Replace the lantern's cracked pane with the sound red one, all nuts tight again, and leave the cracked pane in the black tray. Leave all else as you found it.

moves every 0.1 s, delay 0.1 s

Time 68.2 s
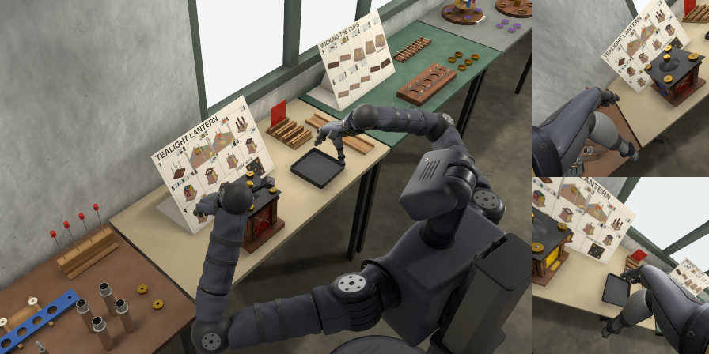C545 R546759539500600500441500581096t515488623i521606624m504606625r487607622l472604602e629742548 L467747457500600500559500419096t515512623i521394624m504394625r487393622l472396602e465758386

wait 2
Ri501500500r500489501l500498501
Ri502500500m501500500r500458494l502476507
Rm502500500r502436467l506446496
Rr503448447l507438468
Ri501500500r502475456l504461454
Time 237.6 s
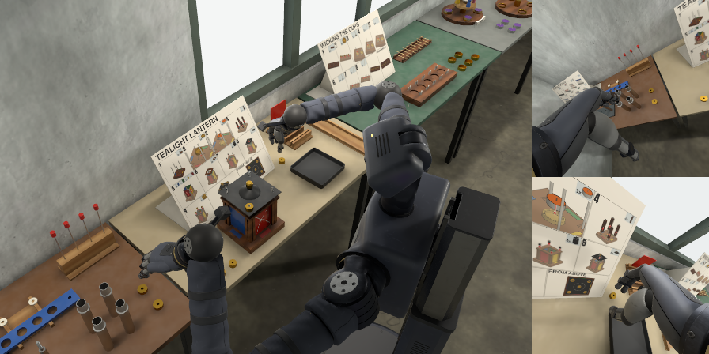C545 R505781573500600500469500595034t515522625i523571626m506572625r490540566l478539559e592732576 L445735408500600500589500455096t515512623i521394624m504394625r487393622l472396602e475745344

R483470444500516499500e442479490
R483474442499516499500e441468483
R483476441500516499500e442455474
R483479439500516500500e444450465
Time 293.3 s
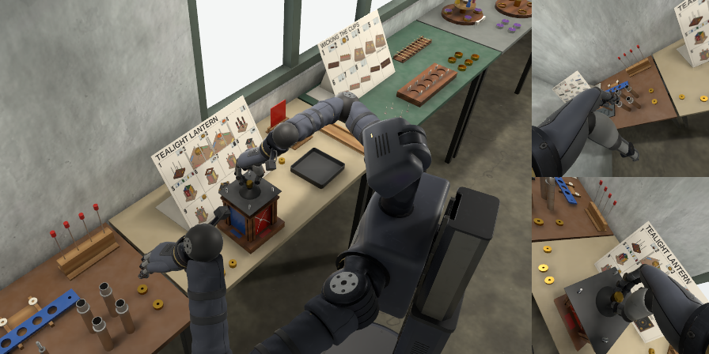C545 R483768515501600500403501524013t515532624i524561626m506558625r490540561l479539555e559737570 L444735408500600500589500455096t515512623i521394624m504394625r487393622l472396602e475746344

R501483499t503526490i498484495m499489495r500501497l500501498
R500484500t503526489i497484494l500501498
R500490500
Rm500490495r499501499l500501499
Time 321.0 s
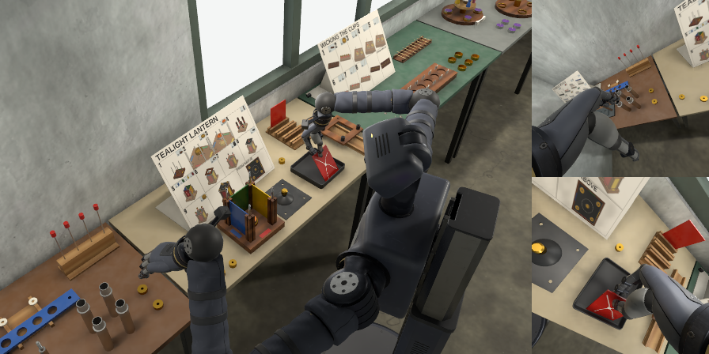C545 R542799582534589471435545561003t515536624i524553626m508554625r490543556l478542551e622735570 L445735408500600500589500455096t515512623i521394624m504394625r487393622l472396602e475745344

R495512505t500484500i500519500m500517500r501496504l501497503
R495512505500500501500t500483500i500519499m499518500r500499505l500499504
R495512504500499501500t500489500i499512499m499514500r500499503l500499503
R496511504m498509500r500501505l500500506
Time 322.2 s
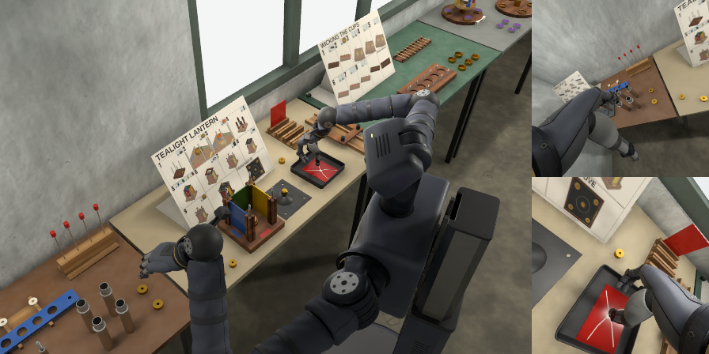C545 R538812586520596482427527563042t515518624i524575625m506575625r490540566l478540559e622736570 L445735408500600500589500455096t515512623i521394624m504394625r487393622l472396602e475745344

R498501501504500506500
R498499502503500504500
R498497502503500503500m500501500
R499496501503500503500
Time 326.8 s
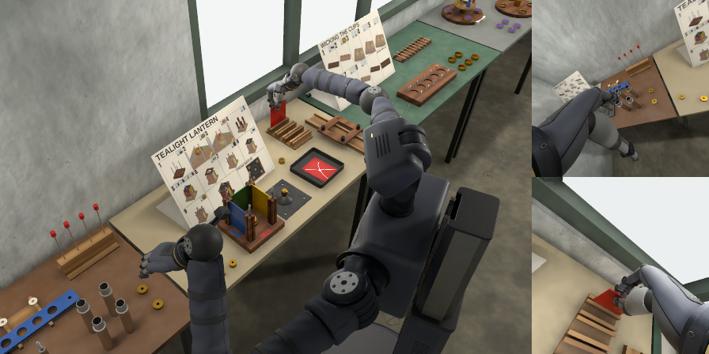C545 R506793644500600500428500570000t515541624i524553626m506554625r490540562l479539556e583737576 L445735408500600500589500455096t515512623i521394624m504394625r487393622l472396602e475746344

R501496500r500500497l500500498
R500491500l500500498
R500486499r500501497l500500498
R500483499
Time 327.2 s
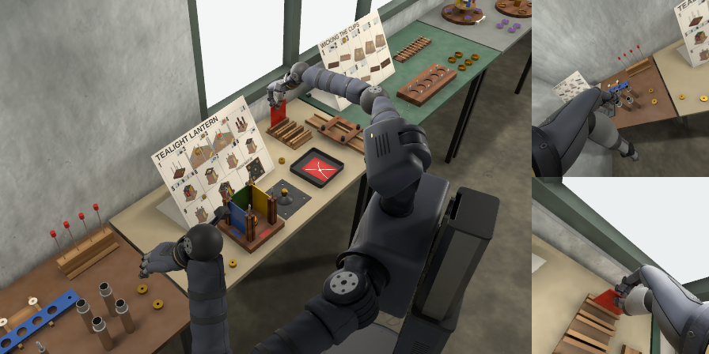C545 R506792644500600500428500570000t515541624i524553626m506554625r490540559l479540554e584736576 L445735408500600500589500455096t515512623i521394624m504394625r487393622l472396602e475746344

R500481500l500501498e500490499
R500484500
Rr499501499
hold
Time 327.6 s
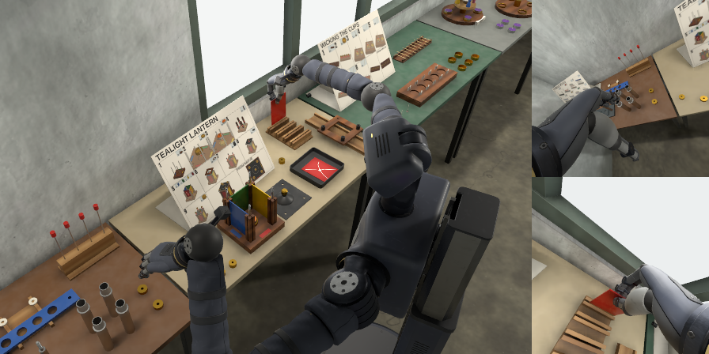C545 R506784644500600500428500570000t514541624i524553626m506554625r490541557l478541552e584733576 L445735408500600500589500455096t515512623i521394624m504394625r487393622l472396602e475746344

hold
Rr500502499l500501500
R500493497
R499483492
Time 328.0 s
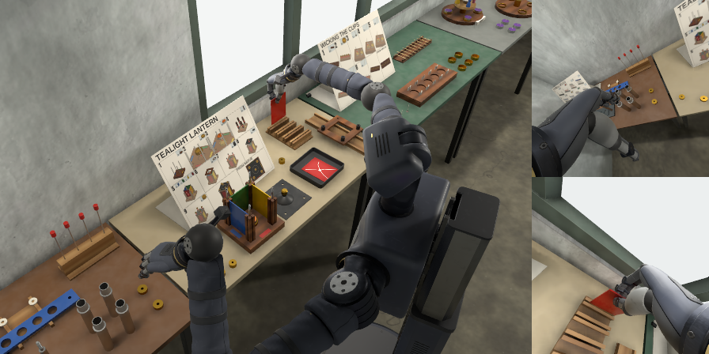C545 R506784644500600500428500570000t514541624i524553626m506554625r490542556l478541551e584733576 L445735408500600500589500455096t515512623i521394624m504394625r487393622l472396602e475746344

R498474480
R497471463
R495471449
R494473442501501501500
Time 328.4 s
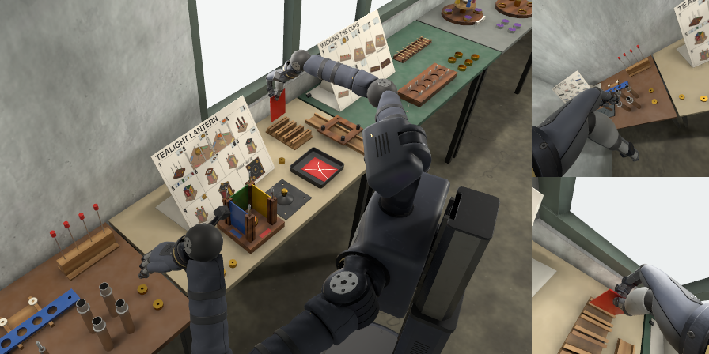C545 R505776638500600500428500570000t514541624i524553626m506554625r490543556l478542551e590729576 L444735408500600500589500455096t515512623i521394624m504394625r487393622l472396602e475746344

R493476439e519491498
R493478438
R493479438
R493480438
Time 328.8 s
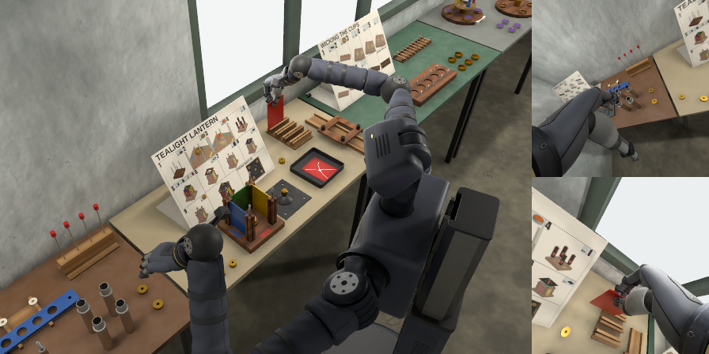C545 R502764610499600502429498570000t514541624i524553626m506554625r490543556l478542551e599726575 L445735408500600500589500455096t515512623i521394624m504394625r487393622l472396602e475746344

R493481437500500500500
R493482437
R493483436e484486499
R492483436499500500500e479482498
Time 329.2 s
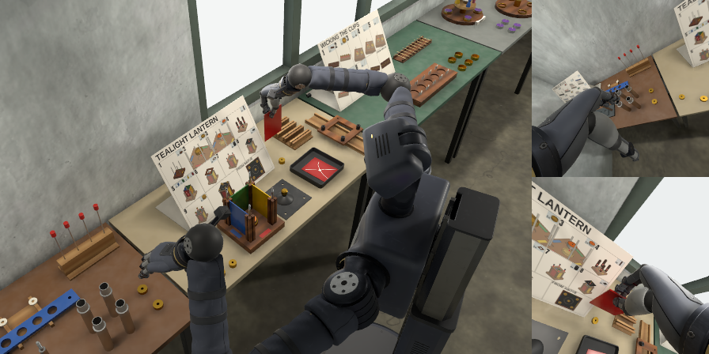C545 R499756583498600502429497571000t514541624i524553626m506554625r490543556l478542551e597723575 L445735408500600500589500455096t515512623i521394624m504394625r487393622l472396602e475746345

R492484436500500500500e474482497
R492485436e468481495
R493486436500500500500e465479492
R493487436e461476488
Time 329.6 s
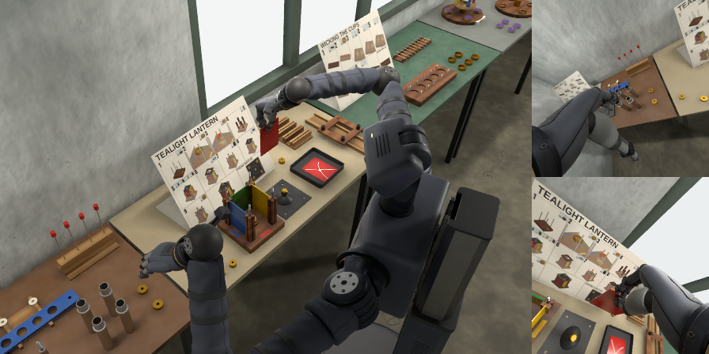C545 R496749556497600503429496571000t514541624i524553626m506554625r490543556l478542551e586716574 L445735408500600500589500455096t515512623i521394624m504394625r487393622l472396602e475745344

R493487436e458475484
R493488436500501500500e454475479
R493491436e453476474
R493495438e454478470
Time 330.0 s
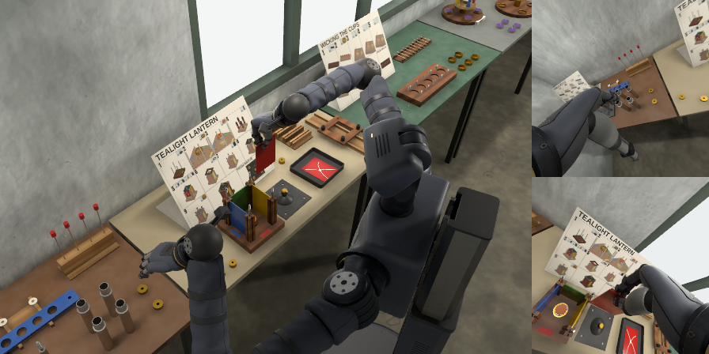C545 R493744532497600503430496571000t514541624i524553626m506554625r490543556l478542551e568705567 L445735408500600500589500455096t515512623i521394624m504394625r487393622l472396602e475745344

R494500448500500500500e461483472
R496505462e473487477
R498507478e486491485
R500504492e496495494
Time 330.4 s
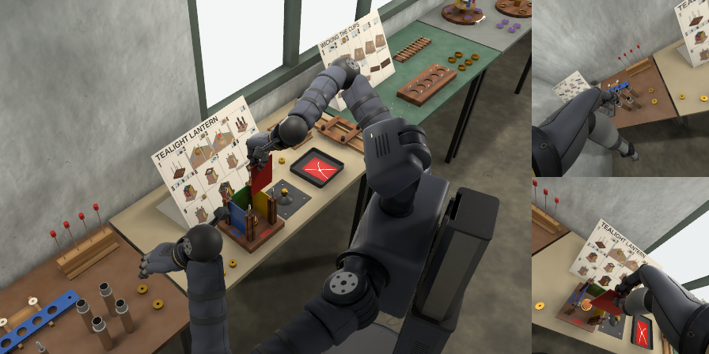C545 R490744506496600504430495572000t514541624i524553626m506554625r490543556l478542551e551697555 L444735408500600500589500455096t515512623i521394624m504394625r487393622l472396602e475745344

R500501499
hold
Rt502521491
R500503500
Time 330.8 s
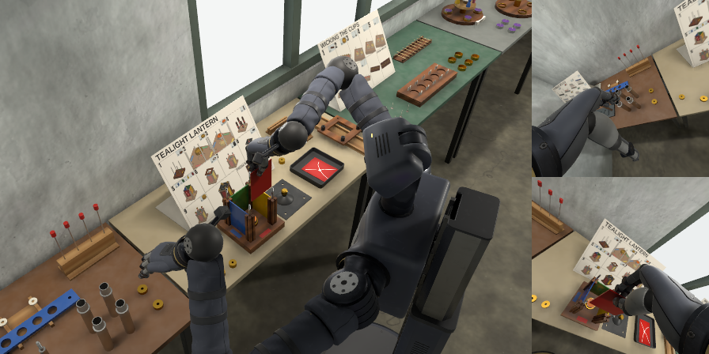C545 R490745503496600504430495572000t514541624i524553626m506554625r490543556l478542551e550696553 L445735408500600500589500455096t515512623i521394624m504394625r487393622l472396602e475746344

R500510500501501501500
R500517501
R500521501
R500522501
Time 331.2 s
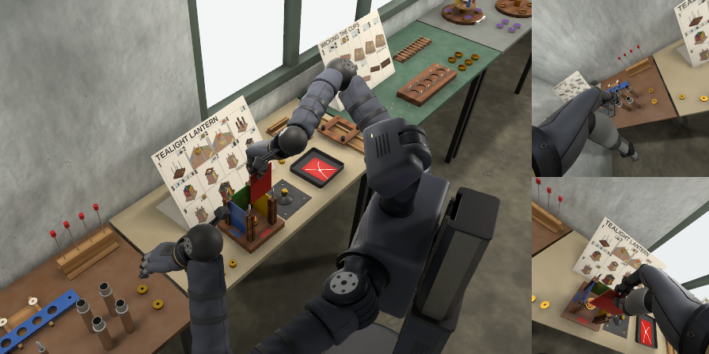C545 R490749503496600504431494572000t514541624i524553626m506554625r490543556l478542551e549698554 L445735408500600500589500455096t515512623i521394624m504394625r487393622l472396602e475746344

R500521500
R500515499
R500507499
R500501500
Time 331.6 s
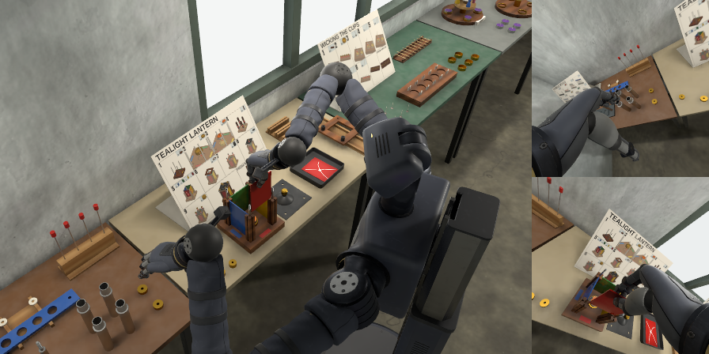C545 R490758504496600504431494572000t514541624i524553626m506554625r490543556l478542551e546702554 L444735408500600500589500455096t515512623i521394624m504394625r487393622l472396602e475746344

hold
hold
R501501500500501500500
R501503499
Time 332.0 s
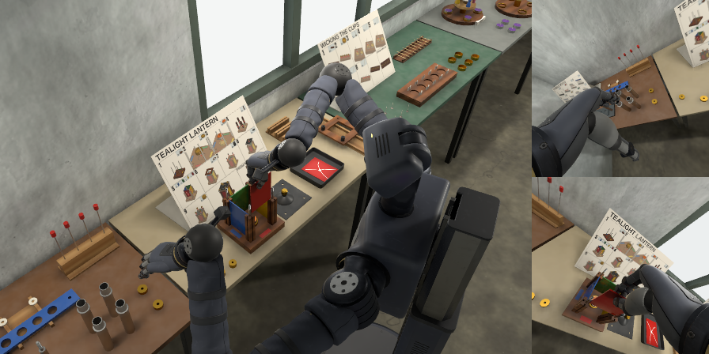C545 R490758503496600504431494572000t514541624i524553626m506554625r490543556l478542551e546702554 L445735408500600500589500455096t515512623i521394624m504394625r487393622l472396602e475746344

R500505499
R500505500
R500505500
R500505500
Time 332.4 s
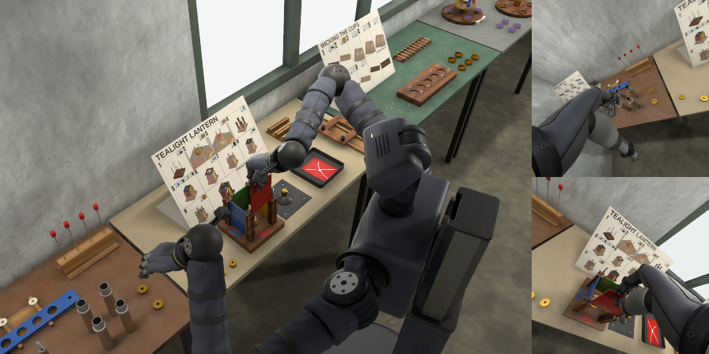C545 R490760503496600505431494573000t514541624i524553626m506554625r490543556l478542551e546703554 L444735408500600500589500455096t515512623i521394624m504394625r487393622l472396602e475746344

hold
R501501500
hold
hold
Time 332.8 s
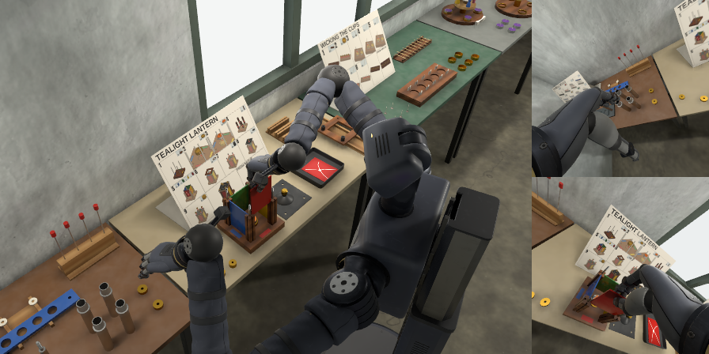C545 R490761503496600504432494573000t514541624i524553626m506554625r490543556l478542551e545704554 L444735408500600500589500455096t515512623i521394624m504394625r487393622l472396602e475746344

R500509500
R500519500e495507500
R500525500e494509500
R500527500e493512500
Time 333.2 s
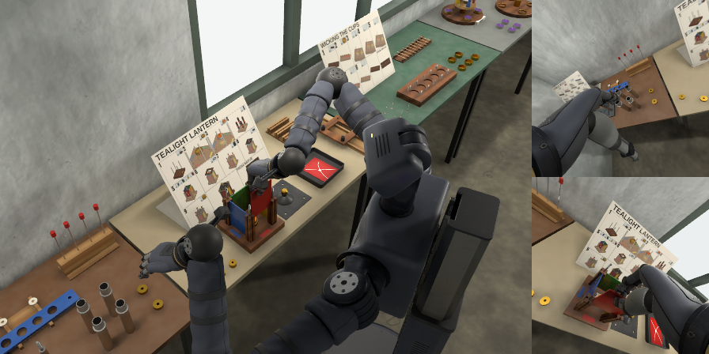C545 R490767503496600505432494573000t514541624i524553626m506554625r490543556l478542551e544705554 L445735408500600500589500455096t515512623i521394624m504394625r487393622l472396602e475746344

R500527500e493514500
R500526500e493514500
R500526500e493514500
R501526500e493514499
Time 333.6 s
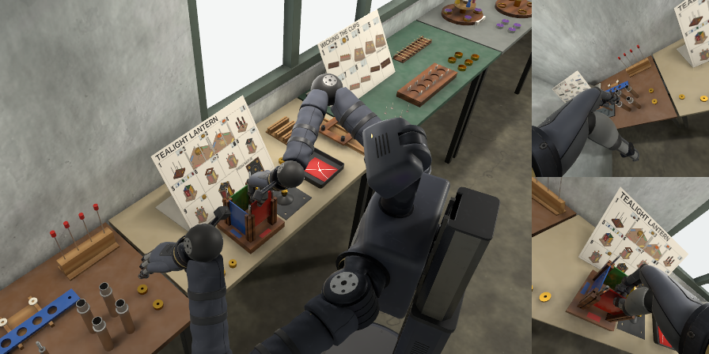C545 R490779503496600504431494573000t514541624i524553626m506554625r490543556l478542551e541711554 L445735408500600500589500455096t515512623i521394624m504394625r487393622l472396602e475746344

R501521500
R500515500
R500510500
R500507500
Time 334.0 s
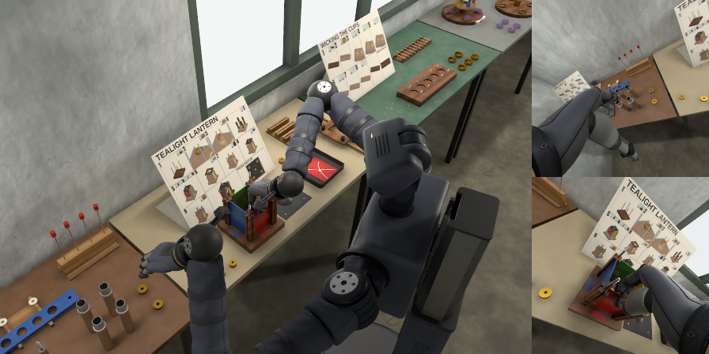C545 R490787503496600504431494573000t514541624i524553626m506554625r490543556l478542551e539716554 L445735408500600500589500455096t515512623i521394624m504394625r487393622l472396602e475746344

hold
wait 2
Rt501511496i499495498m500495497
Rt499500500i500499500m500499500
Rt500498500i500502500m500501500
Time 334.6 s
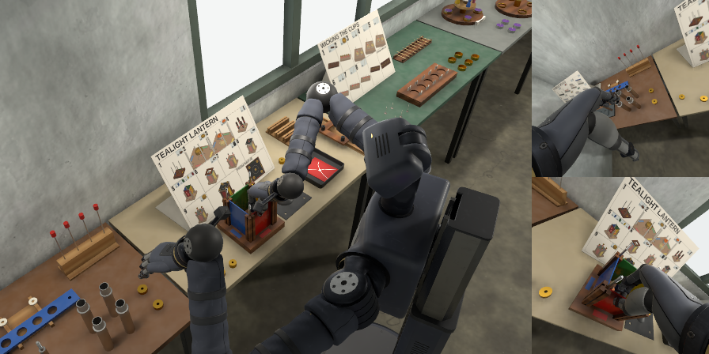C545 R490788503496600504432494573000t514540624i524553626m506554625r490543556l478542551e538717554 L445735408500600500589500455096t515512623i521394624m504394625r487393622l472396602e475746344

Rt500497500i500503500m500503500
Rt500497500i500504500m500504500
Rt500493500i500508500m500508500r500499502l500499501
Rt501485500i500515500m500515500r500497503l501498505
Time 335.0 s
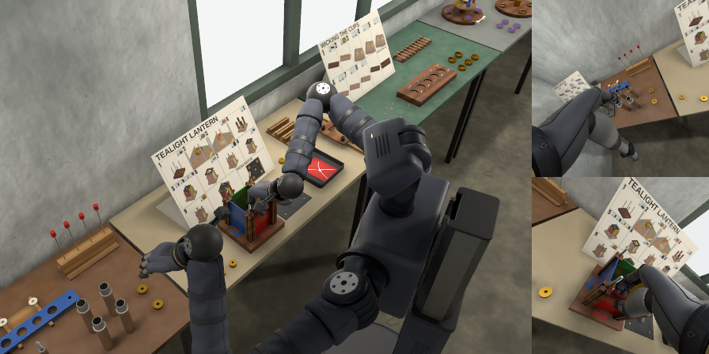C545 R490788503496600504432494573006t514537625i524557626m506558625r490543556l478542551e538717554 L445735408500600500589500455096t515512623i521394624m504394625r487393622l472396602e475746344

Rt501481500i500520500m500519500r500499505l500499503
Rm500514500r500499503l501498505
Rr500501505l501499504
Rr500499505
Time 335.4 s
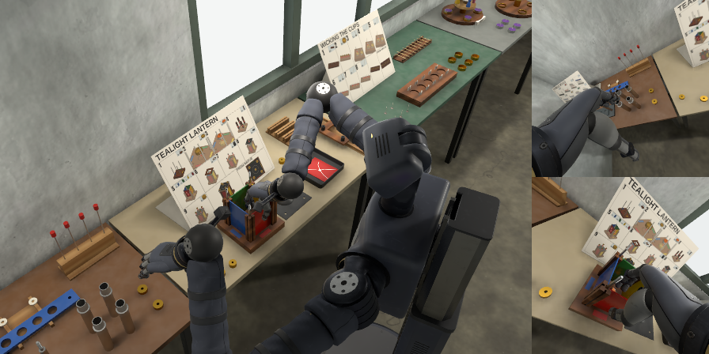C545 R490788503496600504432494573041t515520625i524575626m506575625r490541560l478540555e538717554 L445735408500600500589500455096t515512623i521394624m504394625r487393622l472396602e475746344

Rr500499505l500500502
Rl500500501
Rl500500501
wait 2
R500497500
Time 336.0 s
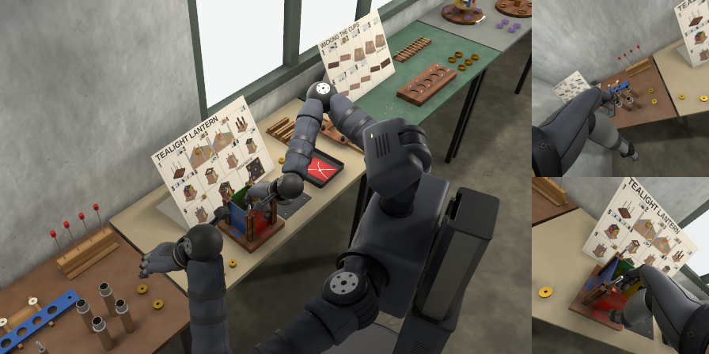C545 R490788503496600504432494573046t515516625i524578626m506577625r490540566l478539559e538717554 L445735408500600500589500455096t515512623i521394624m504394625r487393622l472396602e475746344

R500491500
R501482500
R501470500
R501462501e511477501
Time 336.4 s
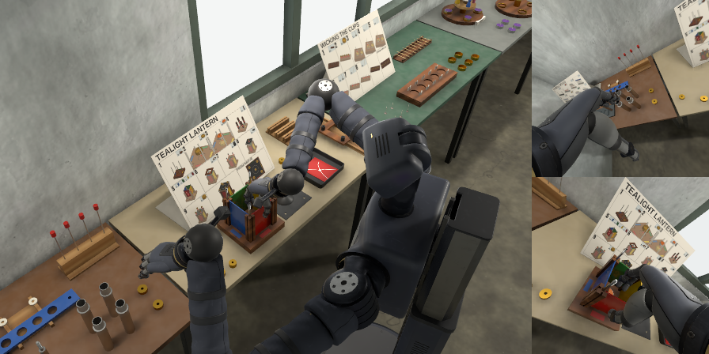C545 R490783503496600504432494573046t515516625i524578626m506577625r490540566l478539559e539715554 L444735408500600500589500455096t515512623i521394624m504394625r487393622l472396602e475746344

R501460503e514476502
R506466512e521483509
R513478527e534493521
R520489542499499499500e549501530
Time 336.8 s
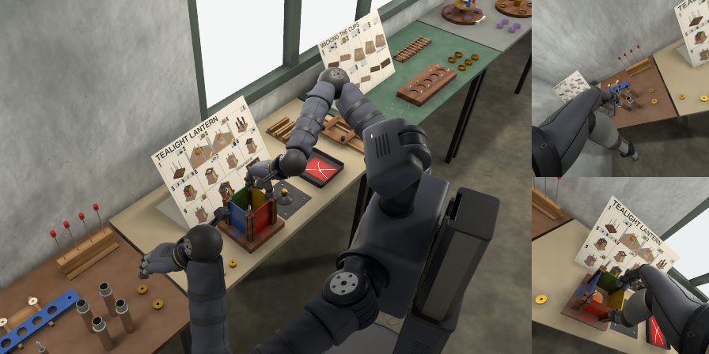C545 R491767507496600505431494573046t515516625i524578626m506577625r490540566l478539559e546707556 L444735408500600500589500455096t515512623i521394624m504394625r487393622l472396602e475746344

R525498551
R527503555
R527508555
R527510554500499499500
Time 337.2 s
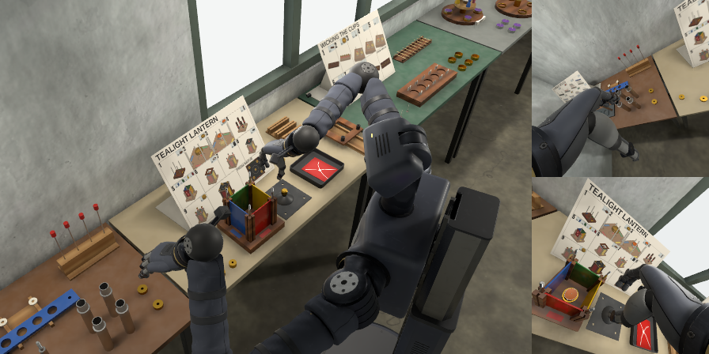C545 R502767529496600503431495572046t515516625i524578626m506577625r490540566l478539559e570711569 L445735408500600500589500455096t515512623i521394624m504394625r487393622l472396602e475746344

R527511554e569526511
R527512555e568526504
R527512555500500500500e563527497
R527513554
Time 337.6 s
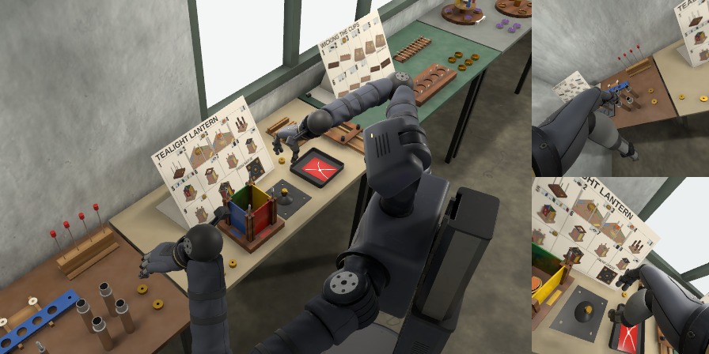C545 R514772552497600503430496571046t515516625i524578626m506577625r490540566l478539559e600722575 L445735408500600500589500455096t515512623i521394624m504394625r487393622l472396602e475746344

R526514554500500500500
R526515554499499499500
R526515554
R526516553
